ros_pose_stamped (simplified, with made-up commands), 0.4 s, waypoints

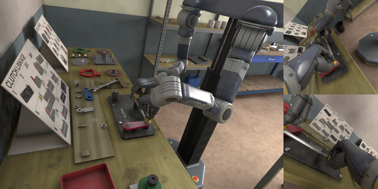R 432 2 46, 50 0 -87, 87 -2 50, 13, tips 15 27 124, 16 67 126, 7 44 74, -10 40 66, -21 39 59. L 434 184 71, 1 -2 -100, 2 100 -2, 0, tips 15 -41 123, 24 -55 126, 6 -53 122, -10 -41 60, -22 -41 54. Base. Camera 743 694 527, -38 -77 -51, -92 36 15
right_pose: {position: {x: 0.4315, y: 0.0021, z: 0.0463}, orientation: {x: 0.690, y: 0.676, z: 0.183, w: 0.181}}
right_gripper: {position: 0.0131}
right_thumb: {thumb_x: 0.0152, thumb_y: 0.0270, thumb_z: 0.1245}
right_index: {index_x: 0.0156, index_y: 0.0666, index_z: 0.1256}
right_middle: {middle_x: 0.0065, middle_y: 0.0437, middle_z: 0.0737}
right_ring: {ring_x: -0.0098, ring_y: 0.0403, ring_z: 0.0659}
right_little: {little_x: -0.0215, little_y: 0.0394, little_z: 0.0592}
left_pose: {position: {x: 0.4337, y: 0.1839, z: 0.0708}, orientation: {x: 0.009, y: 1.000, z: -0.011, w: 0.003}}
left_gripper: {position: 0.0000}
left_thumb: {thumb_x: 0.0146, thumb_y: -0.0411, thumb_z: 0.1227}
left_index: {index_x: 0.0240, index_y: -0.0550, index_z: 0.1257}
left_middle: {middle_x: 0.0056, middle_y: -0.0533, middle_z: 0.1217}
left_ring: {ring_x: -0.0100, ring_y: -0.0412, ring_z: 0.0600}
left_little: {little_x: -0.0218, little_y: -0.0407, little_z: 0.0540}
base: {forward: 0.0000, left: 0.0000, turn_left: 0.000}

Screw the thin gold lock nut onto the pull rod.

right_pose: {position: {x: 0.4323, y: 0.0028, z: 0.0452}, orientation: {x: 0.689, y: 0.675, z: 0.186, w: 0.188}}
right_gripper: {position: 0.0087}
right_thumb: {thumb_x: 0.0152, thumb_y: 0.0320, thumb_z: 0.1245}
right_index: {index_x: 0.0156, index_y: 0.0606, index_z: 0.1256}
right_middle: {middle_x: 0.0065, middle_y: 0.0438, middle_z: 0.0738}
right_ring: {ring_x: -0.0098, ring_y: 0.0411, ring_z: 0.0660}
right_little: {little_x: -0.0212, little_y: 0.0394, little_z: 0.0586}
left_pose: {position: {x: 0.4345, y: 0.1845, z: 0.0629}, orientation: {x: 0.008, y: 1.000, z: -0.012, w: -0.002}}
left_gripper: {position: 0.0003}
left_thumb: {thumb_x: 0.0161, thumb_y: -0.0438, thumb_z: 0.1224}
left_index: {index_x: 0.0233, index_y: -0.0502, index_z: 0.1239}
left_middle: {middle_x: 0.0057, middle_y: -0.0554, middle_z: 0.1238}
left_ring: {ring_x: -0.0101, ring_y: -0.0412, ring_z: 0.0602}
left_little: {little_x: -0.0216, little_y: -0.0407, little_z: 0.0530}
base: {forward: 0.0003, left: 0.0000, turn_left: 0.000}
